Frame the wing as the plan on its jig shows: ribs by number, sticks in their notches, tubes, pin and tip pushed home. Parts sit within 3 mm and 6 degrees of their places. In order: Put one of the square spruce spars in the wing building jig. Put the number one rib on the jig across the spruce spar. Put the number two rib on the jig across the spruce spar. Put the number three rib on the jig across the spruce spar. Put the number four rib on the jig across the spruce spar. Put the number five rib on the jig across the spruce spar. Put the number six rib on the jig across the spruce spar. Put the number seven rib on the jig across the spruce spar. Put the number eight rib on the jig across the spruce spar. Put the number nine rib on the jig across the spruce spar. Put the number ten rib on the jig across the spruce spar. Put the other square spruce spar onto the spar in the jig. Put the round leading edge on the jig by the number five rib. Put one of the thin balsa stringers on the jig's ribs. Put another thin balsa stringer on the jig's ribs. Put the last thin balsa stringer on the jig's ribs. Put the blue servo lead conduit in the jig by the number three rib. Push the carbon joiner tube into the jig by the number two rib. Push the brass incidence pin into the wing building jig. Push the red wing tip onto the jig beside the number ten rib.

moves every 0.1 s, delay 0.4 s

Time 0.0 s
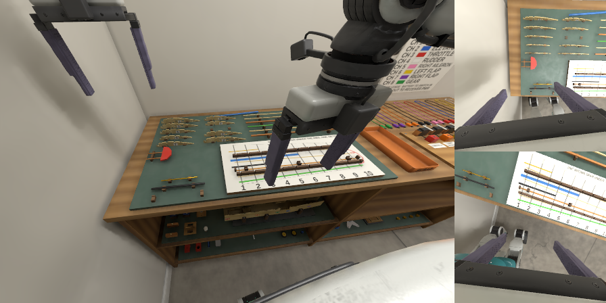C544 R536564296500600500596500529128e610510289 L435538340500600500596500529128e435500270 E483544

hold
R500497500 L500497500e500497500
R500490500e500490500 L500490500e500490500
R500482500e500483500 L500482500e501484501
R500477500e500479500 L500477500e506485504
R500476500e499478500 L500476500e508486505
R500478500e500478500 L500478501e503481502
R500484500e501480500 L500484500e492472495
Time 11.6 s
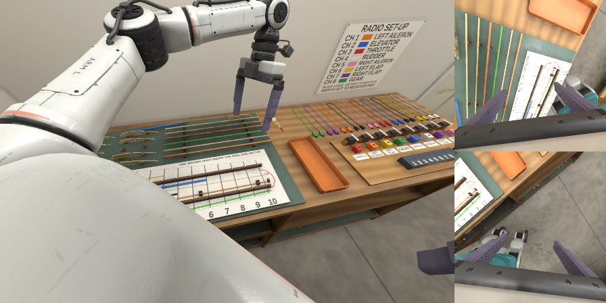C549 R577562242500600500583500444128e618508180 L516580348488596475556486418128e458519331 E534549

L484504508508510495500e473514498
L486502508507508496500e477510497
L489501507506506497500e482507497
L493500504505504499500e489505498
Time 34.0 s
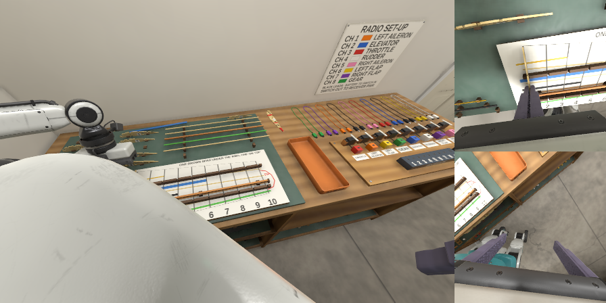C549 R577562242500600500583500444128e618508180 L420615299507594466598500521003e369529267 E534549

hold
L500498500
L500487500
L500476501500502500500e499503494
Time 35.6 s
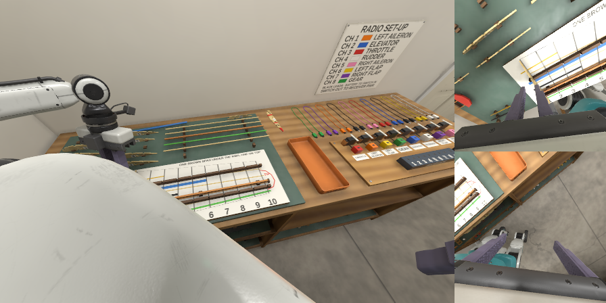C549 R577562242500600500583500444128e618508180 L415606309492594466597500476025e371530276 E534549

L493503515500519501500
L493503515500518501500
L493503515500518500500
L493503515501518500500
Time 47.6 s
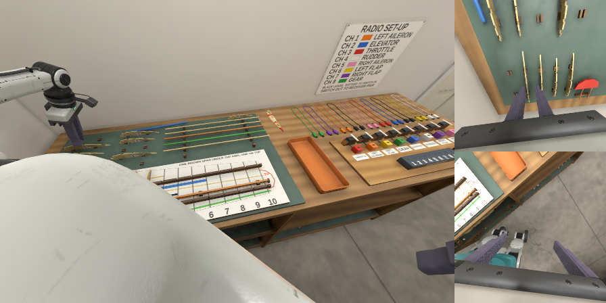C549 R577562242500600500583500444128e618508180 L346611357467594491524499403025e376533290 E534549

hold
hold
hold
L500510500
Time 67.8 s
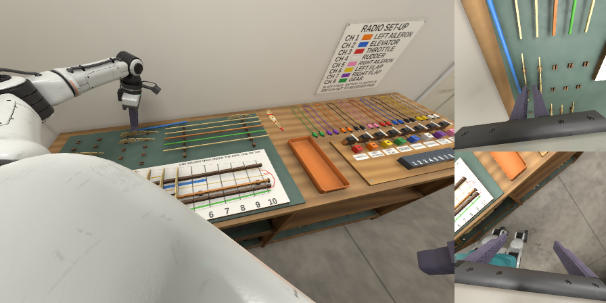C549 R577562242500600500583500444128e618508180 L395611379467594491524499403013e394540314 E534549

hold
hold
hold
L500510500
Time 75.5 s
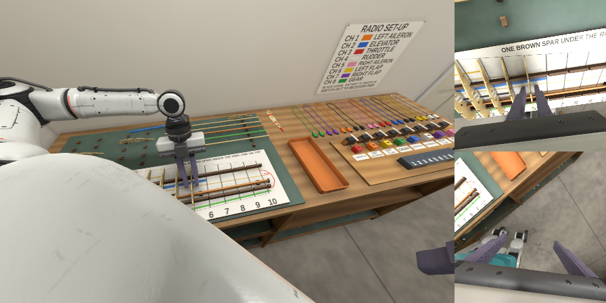C549 R577562242500600500583500444128e618508180 L469615309507594466598500520022e393543312 E534549

L466481509500512500500
L456491512499516500500
L451499514499518500500
L450503514500518501500
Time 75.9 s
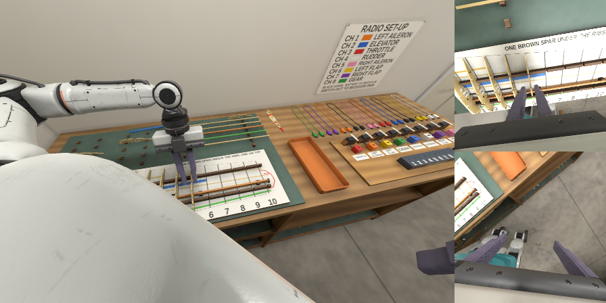C549 R577562242500600500583500444128e618508180 L468608310506594466598500518022e392541312 E534549

L450504514500519501500e487493482
L450503515500519501500e487495482
L450503515500519500500e488494481
L450503515501519500500
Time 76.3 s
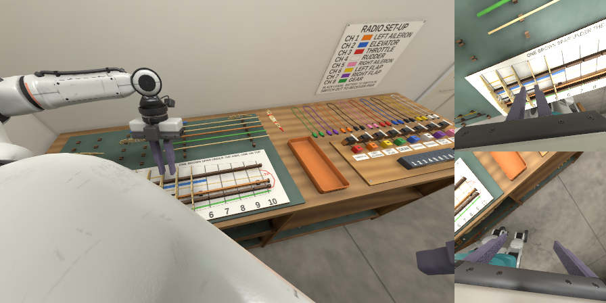C549 R577562242500600500583500444128e618508180 L448605316499594465600499494022e384536303 E534549

L450503515501519501500
L450503515500519501500
L450503516500518501500
L450503516501518501500
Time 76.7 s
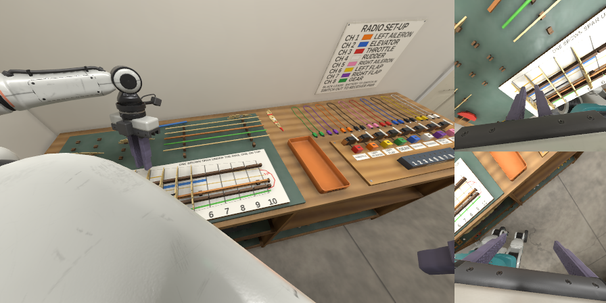C549 R577562242500600500583500444128e618508180 L426606322489594467594499466022e379532295 E534549

L450503515501519501500
L451503516500519500500e496497489
L451503516500519500500e496499489
L451503516501519501500
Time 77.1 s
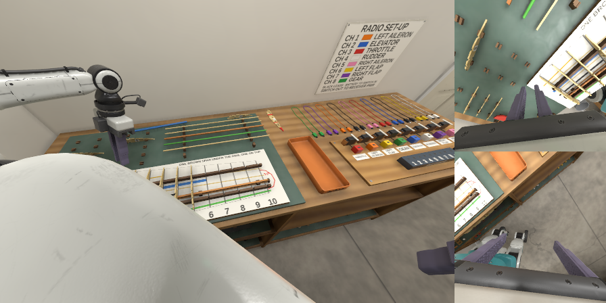C549 R577562242500600500583500444128e618508180 L403607329480594472581499442022e376529288 E534549

L451503516501519501500
L451503516500519500500
L452503516500518500500
L455503515501517501500
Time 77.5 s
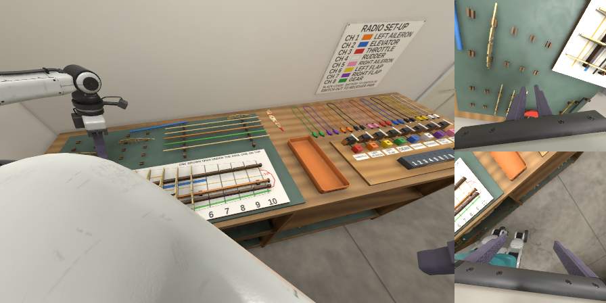C549 R577562242500600500583500444128e618508180 L381609336473594478561499421022e374527283 E534549

L460502514501516501500
L469502511501513500500
L479502508501509500500
L488501505500505501500
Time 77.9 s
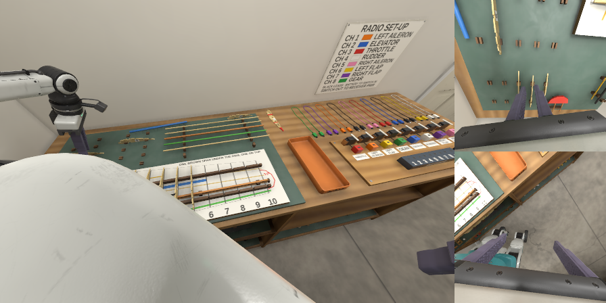C549 R577562242500600500583500444128e618508180 L360610343469594486538499407022e373525280 E534549

L495500502500502501500
L499500501
hold
hold
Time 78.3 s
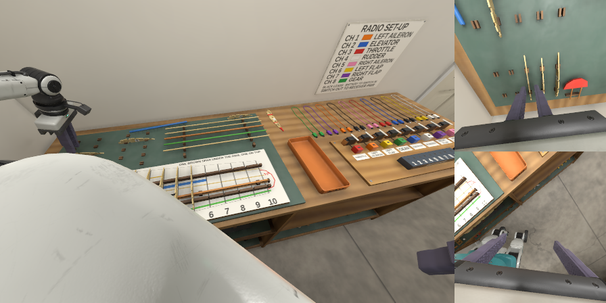C549 R577562242500600500583500444128e618508180 L347611347467594492521500402022e373525280 E534549

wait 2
L500510500
L500520500
L500522500
L500518500
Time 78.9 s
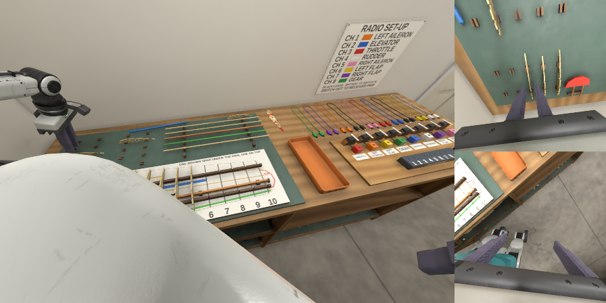C549 R577562242500600500583500444128e618508180 L347611347466594493521500402022e373525281 E534549

L500512500e500506501
L500505500e499505499
L500501500e500501500
hold
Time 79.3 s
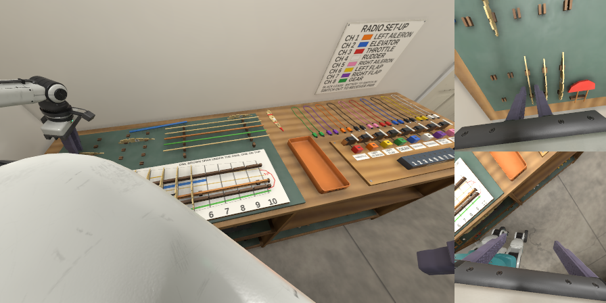C549 R577562242500600500583500444128e618508180 L347618347466594493521500402022e374526283 E534549

hold
L500500500500500500478
hold
hold
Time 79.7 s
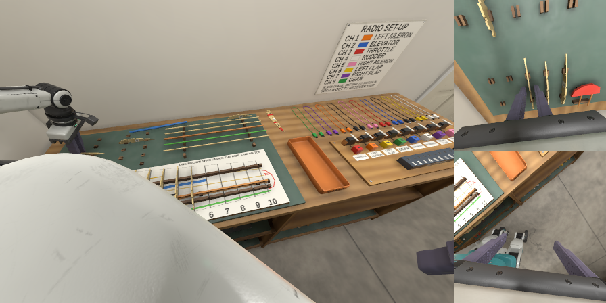C549 R577562242500600500583500444128e618508180 L347621347466594493521500402022e374528283 E534549

hold
hold
hold
hold
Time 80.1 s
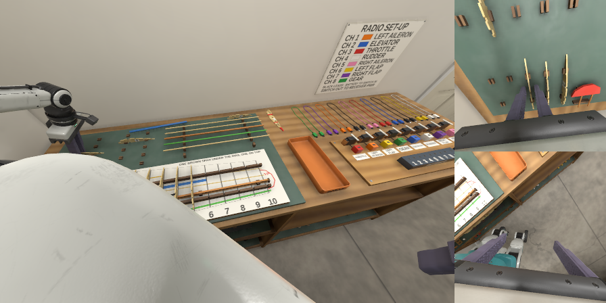C549 R577562242500600500583500444128e618508180 L347621347466594493521500402014e374528283 E534549

hold
L500487500
L501472500
L505462498500498500500
L513460496500496500500
L529472492500490500500
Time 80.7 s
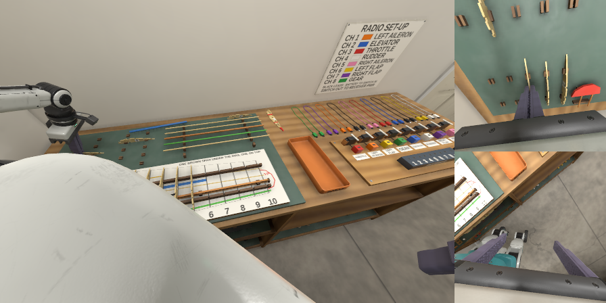C549 R577562242500600500583500444128e618508180 L347620347466594493521500402002e374528283 E534549

L543488488499485500500
L550498486499483500500
L552501486499482499500e501507507
L552501485499482499500
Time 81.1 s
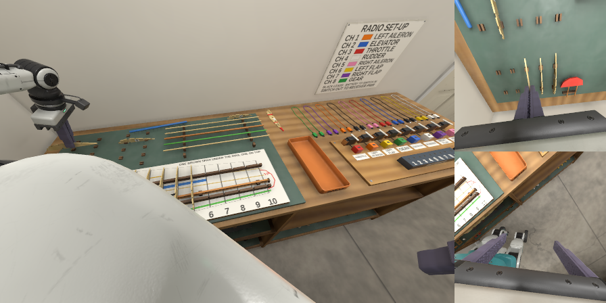C549 R577562242500600500583500444128e618508180 L351604346466594492525501403002e373524279 E534549

L552501486500482499500
L553501486500483499500
L552501486499483499500
L552501486499482499500
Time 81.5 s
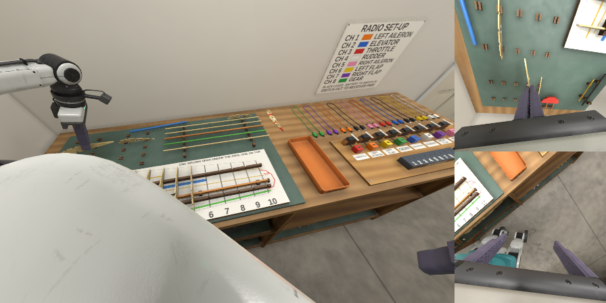C549 R577562242500600500583500444128e618508180 L373603340470594483549500413002e373525280 E534549

L552501486499482499500
L552500486500482500500
L552500486500482500500
L552500487499483499500
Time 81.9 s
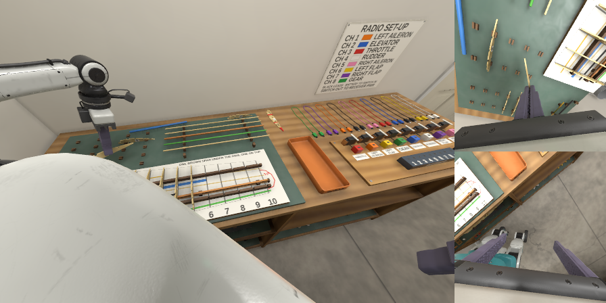C549 R577562242500600500583500444128e618508180 L396603334475594476570500429002e374527285 E534549

L552500487499483499500
L552500487500482499500
L552500487500482499500
L552500487500482500500
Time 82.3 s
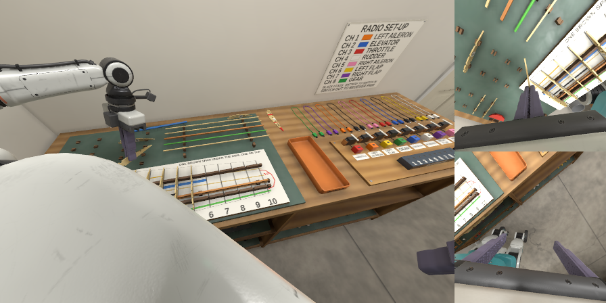C549 R577562242500600500583500444128e618508180 L419603328482594470587501450002e378531293 E534549

L552501487500482500500
L552501487500482499500
L552500487500482499500
L552500488500483499500e524508522
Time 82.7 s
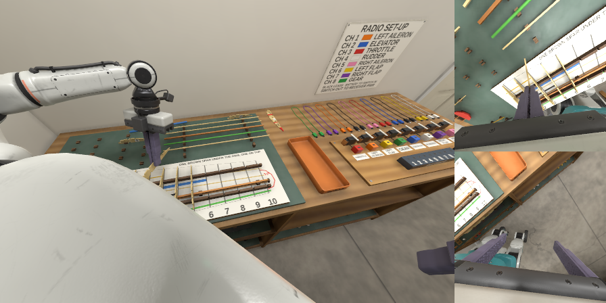C549 R577562242500600500583500444128e618508180 L442603322491594466597500475002e384535303 E534549

L549501489500483499500
L540507491500486499500
L529514493500490500500
L516519496500494500500
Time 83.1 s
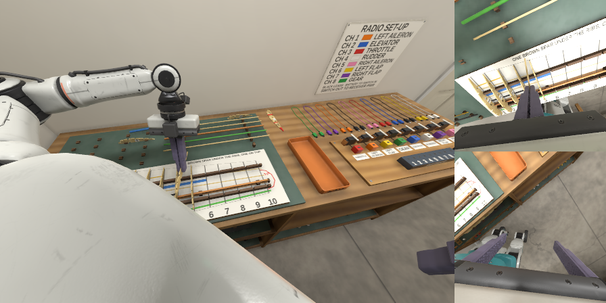C549 R577562242500600500583500444128e618508180 L465603316500594465600500501002e393541313 E534549

L505519499
L500513500
L500506501
hold
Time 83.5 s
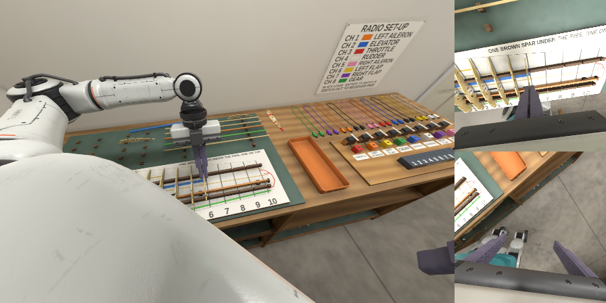C549 R577562242500600500583500444128e618508180 L481607312506594466598501519002e403545320 E534549

hold
hold
hold
hold
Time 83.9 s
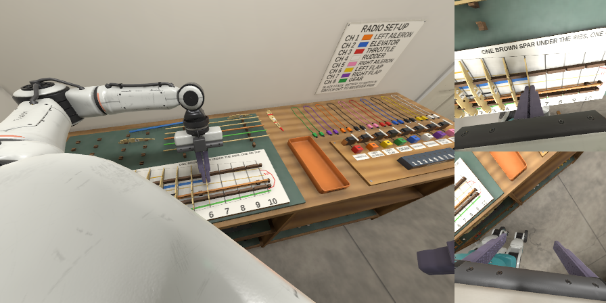C549 R577562242500600500583500444128e618508180 L482612312507594466598500520002e403547320 E534549

L500501500
L500502500
L500503500
L500503500
L500502500
L500502500
L500503500
L500503500
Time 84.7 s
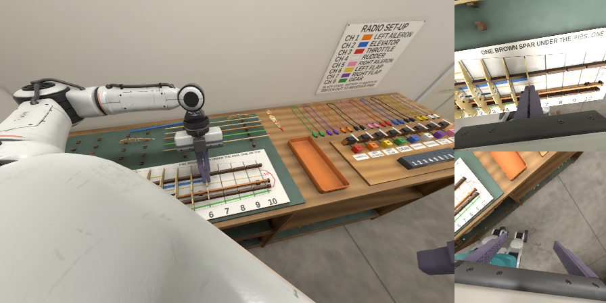C549 R577562242500600500583500444128e618508180 L482613312507594466598500520002e403547320 E534549

L500503500
hold
hold
hold
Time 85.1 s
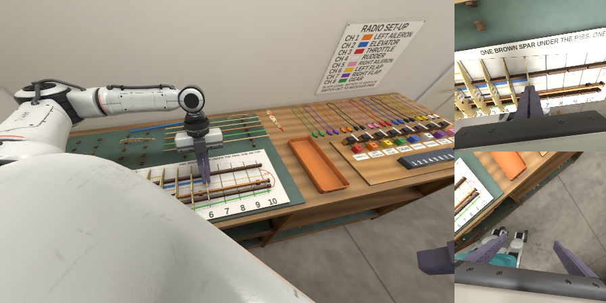C549 R577562242500600500583500444128e618508180 L481614312507594466598500520002e403547320 E534549

L500501500
L500502500500500500520
hold
hold
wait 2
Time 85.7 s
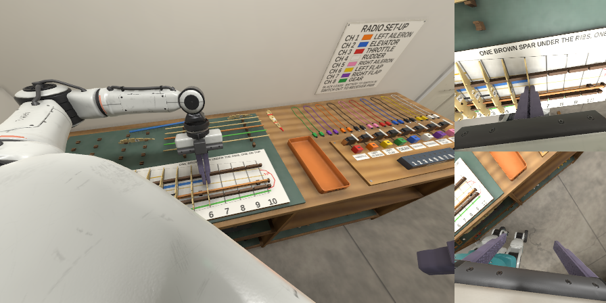C549 R577562242500600500583500444128e618508180 L481615312507594466598500520002e403547320 E534549

hold
L500497500
L500486500
L497476500500501500500
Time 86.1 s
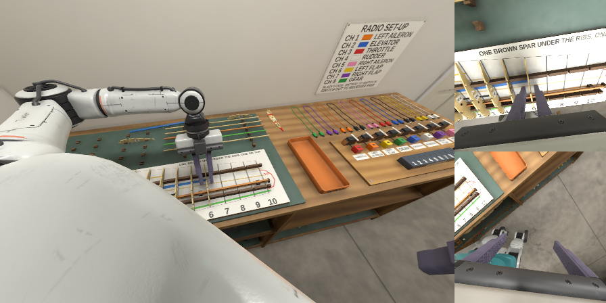C549 R577562242500600500583500444128e618508180 L481615312507594466598500520022e403547320 E534549

L481475501500506500500
L464481503500512500500
L453491504499516500500
L448499504499518500500
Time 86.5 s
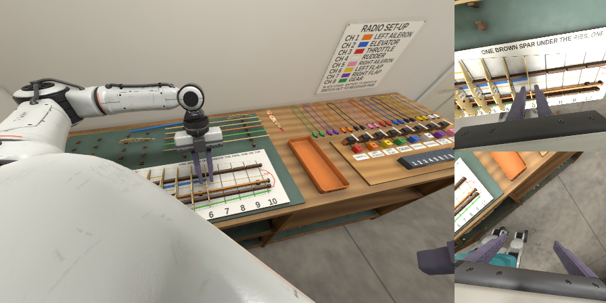C549 R577562242500600500583500444128e618508180 L481611312507594466598500520022e403547320 E534549

L447503504500519500500
L447503504500519501500
L447503504500518501500
L446503505500518501500
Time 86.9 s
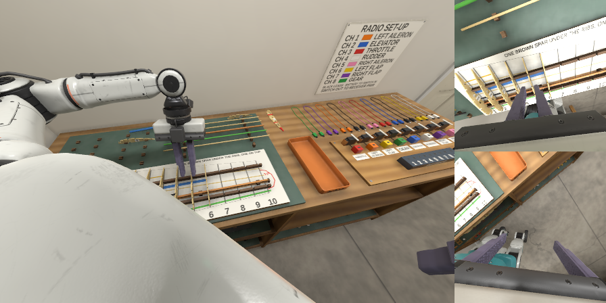C549 R577562242500600500583500444128e618508180 L465604313501594465600499501022e395542314 E534549

L446503505500519500500
L447503505500519500500e484487471
L448503505501519501500e486489471
L448503506500519501500e488490473
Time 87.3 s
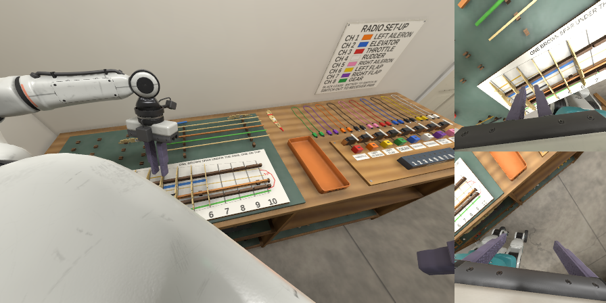C549 R577562242500600500583500444128e618508180 L441606315491594466596499473022e383535302 E534549

L447503506500519501500
L447503506500519500500
L447503505500519500500
L448503506501518501500
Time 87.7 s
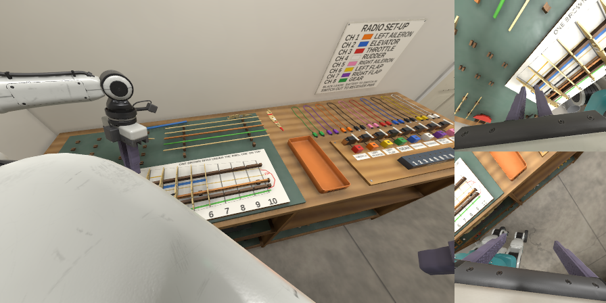C549 R577561242500600500583500444128e618508180 L417607317482594471585500447022e376529289 E534549

L448503506501518501500
L448503506500519500500
L448503506500519500500e498494479
L449502506501519501500e498498479
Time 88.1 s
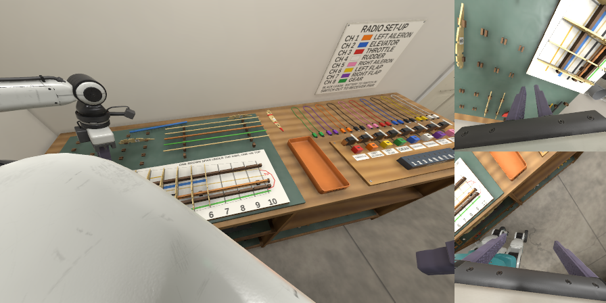C549 R577562242500600500583500444128e618508180 L394609320475594476567499426022e372523277 E534549

L452502505501517501500e499497483
L458502505500515500500
L467502504500512500500
L476501503500509501500
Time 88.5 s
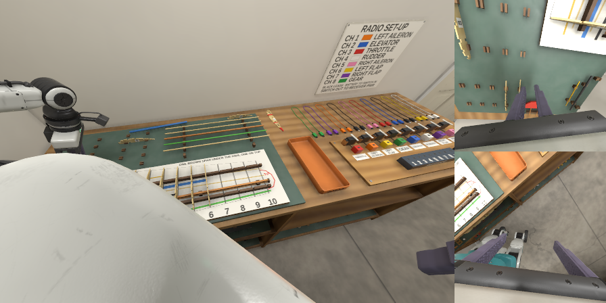C549 R577562242500600500583500444128e618508180 L371610323470594485543499410022e371519267 E534549

L486501502500505501500
L495500501501502500500
L499500501501501500500
hold
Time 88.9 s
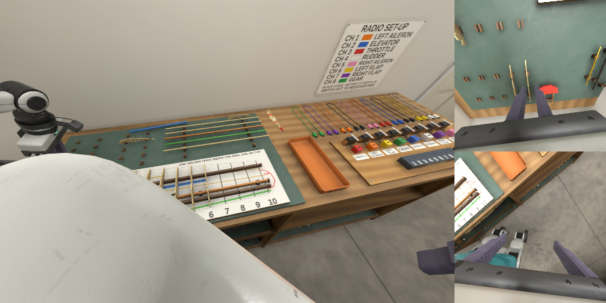C549 R577562242500600500583500444128e618508180 L354611324467594491524499403022e371518262 E534549

hold
hold
hold
L500510500
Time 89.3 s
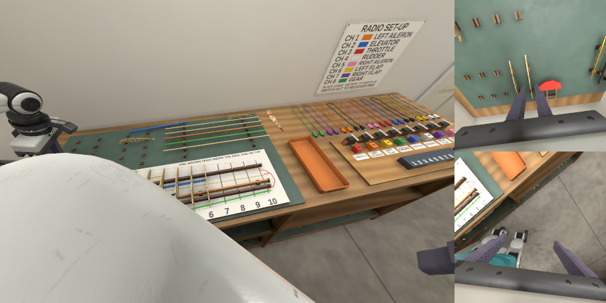C549 R577562242500600500583500444128e618508180 L351611325466594493520500402022e371517261 E534549

L500520500
L500522500
L500519500
L500512500
L500505500
hold
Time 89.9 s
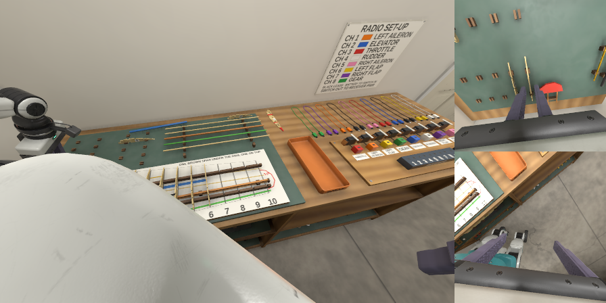C549 R577562242500600500583500444128e618508180 L351615325466594493520500402022e371518262 E534549

hold
L501500500500500500478
hold
L500500500
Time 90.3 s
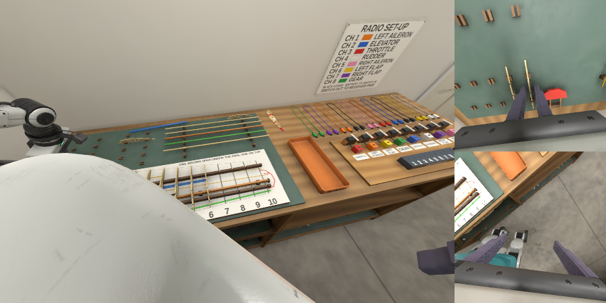C549 R577562242500600500583500444128e618508180 L351621325466594493520500402022e371520265 E534549

hold
hold
hold
hold
hold
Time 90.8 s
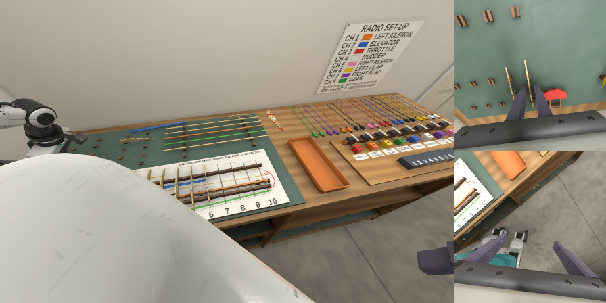C549 R577562242500600500583500444128e618508180 L351621325466594493520500402022e371520265 E534549

L500486500e500498494
L501472500e500496488
L507462499500498500500
L515459498500495500500
L531473497499490500500
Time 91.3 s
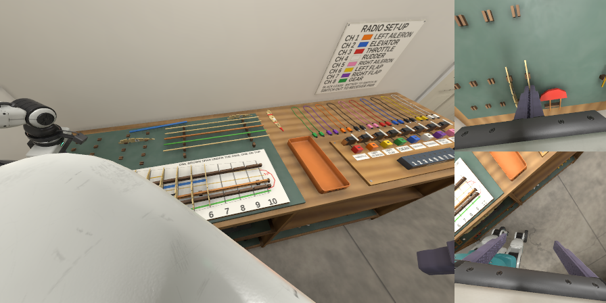C549 R577562242500600500583500444128e618508180 L351621325466594493520500402002e371520265 E534549

L546490496499485500500
L553499496499483500500e500505519
L554500495500483499500e500509520
L554500495500482499500e501509523
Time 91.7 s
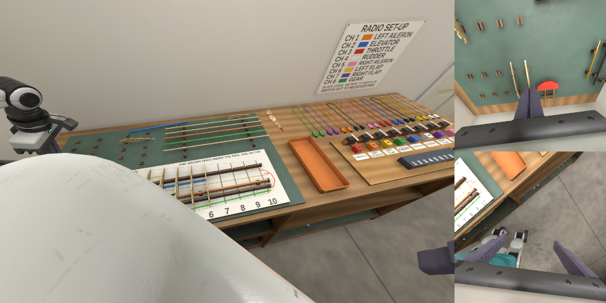C549 R577562242500600500583500444128e618508180 L355606324467594492524501403002e371516259 E534549

L554501495500482500500e502510526
L554501496499483500500e503513529
L554500496499483499500
L554500496500482499500
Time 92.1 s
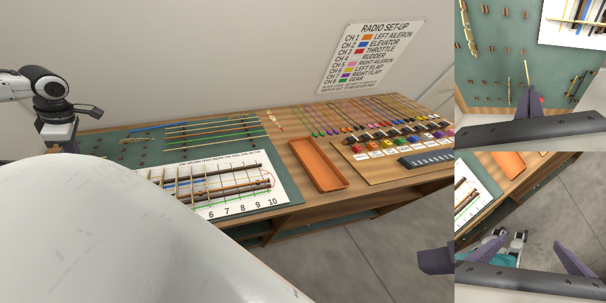C549 R577562242500600500583500444128e618508180 L376603322469594484546500411002e371517266 E534549

L554501495500482499500
L554501495500482499500
L554500496500482500500
L554500496500483500500
